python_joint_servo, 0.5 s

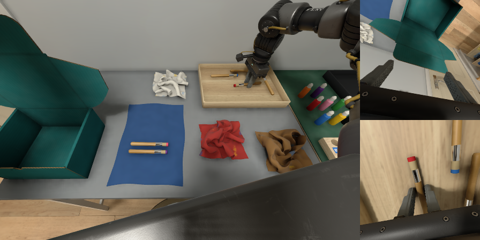R joints 106 43 -128 72 -68 19 34, 585 -473 20, 0 0 -100, 99 -10 0, 22. L joints 168 25 -129 100 -79 41 149, 471 286 466, 40 13 -91, -3 99 13, 110. Torso joints 628. Base. Head -14 55. Camera 120 -18 513, 56 -14 -82, -24 -97 0
right.servo_j([1.846, 0.754, -2.228, 1.250, -1.189, 0.333, 0.597])
right.gripper.move(0.022)
left.servo_j([2.924, 0.434, -2.254, 1.753, -1.379, 0.714, 2.598])
left.gripper.move(0.110)
torso.move(0.628)
base.move(0.000, 0.000, 0.000)
head.move(-0.243, 0.961)

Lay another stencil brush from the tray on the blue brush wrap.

right.servo_j([1.846, 0.753, -2.228, 1.246, -1.190, 0.335, 0.595])
right.gripper.move(0.010)
base.move(0.000, 0.000, 0.001)
